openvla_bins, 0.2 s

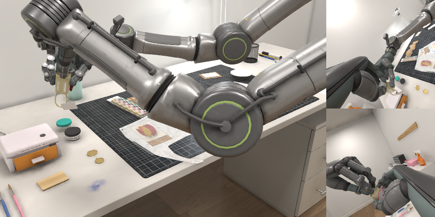R -246 -75 807, -8 74 -67, -98 -19 -10, 28, tips 18 29 148, 29 74 149, 7 76 150, -12 51 67, -26 50 61. L -232 -95 773, -27 66 70, 8 74 -66, 9, tips 18 -43 148, 28 -69 149, 7 -70 149, -12 -49 67, -26 -49 61. Camera 611, -2 -90 -44

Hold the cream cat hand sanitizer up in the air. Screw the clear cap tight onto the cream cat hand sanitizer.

128 128 128 128 128 128 30 128 128 128 128 128 128 128 128 128 128 128 128 128 128 128 128 128 128 111 170 172 0 128 128 128 128 128 128 128 128 128 128 127 128 128 128 128
